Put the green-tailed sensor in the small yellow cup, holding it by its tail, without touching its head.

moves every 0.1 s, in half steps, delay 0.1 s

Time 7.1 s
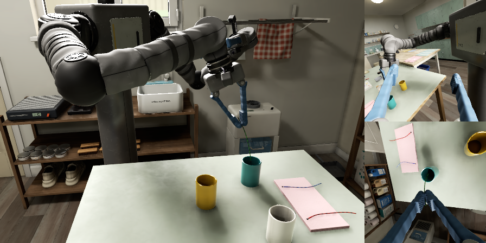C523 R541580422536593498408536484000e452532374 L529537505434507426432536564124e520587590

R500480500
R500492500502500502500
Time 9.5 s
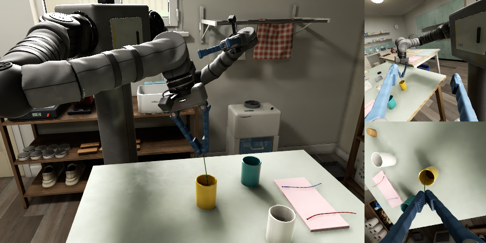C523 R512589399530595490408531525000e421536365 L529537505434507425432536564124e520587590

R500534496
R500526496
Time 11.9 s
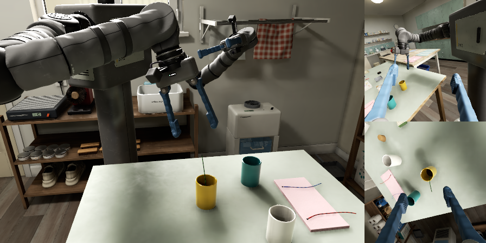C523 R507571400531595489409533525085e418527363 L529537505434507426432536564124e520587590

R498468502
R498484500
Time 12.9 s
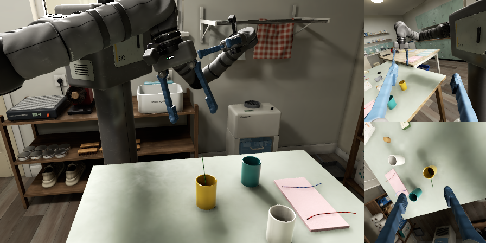C523 R506563400531595489409532525088e419523363 L529537505434507426432536564124e520587590

hold
hold
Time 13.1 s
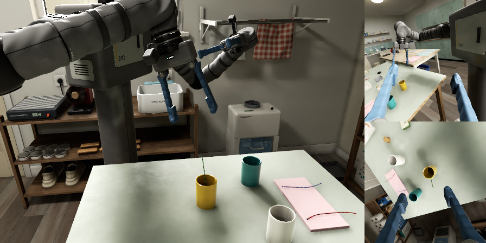C523 R506563400531595489409532525088e419523363 L529537505434507426432536564124e520587590

hold
hold
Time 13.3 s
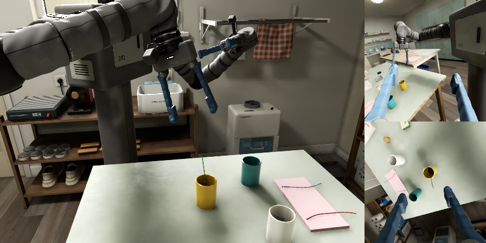C523 R506563400531595489409532525088e419523363 L529537505434507426432536564124e520587590

done
